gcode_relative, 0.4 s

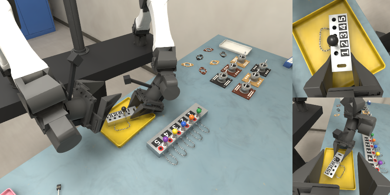R 439 -106 193, -15 90 -42, 99 16 0, 75. L 422 -20 24, -12 -51 -85, -97 24 0, 40. Camera 835 -305 565, -56 48 -68, 62 78 4

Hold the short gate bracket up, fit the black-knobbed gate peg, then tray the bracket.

T2 G91 G1 X-0.6 Y-3.1 Z-2.2 A-1.6 B0.0 C-0.1 S29.9
